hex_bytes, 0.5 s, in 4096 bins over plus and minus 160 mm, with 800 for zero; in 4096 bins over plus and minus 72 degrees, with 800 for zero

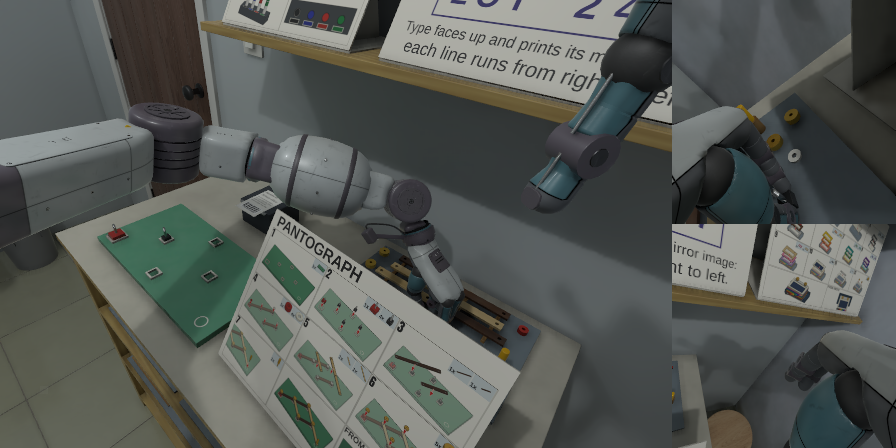R 192 87 174, 0 100 -1, 100 0 7, 119, tips 21 -14 152, 30 130 154, 6 130 155. L 217 580 494, 0 100 0, -68 0 73, 3, tips 21 -42 153, 24 -75 155, 9 -54 84. Base. Camera 609, 3 58 81, 100 -6 0

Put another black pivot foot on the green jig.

8008008008008008000008008008008008008008008008008C09D25CA7FF7FF7F2FFF8008008008008008008017F17CE800800800
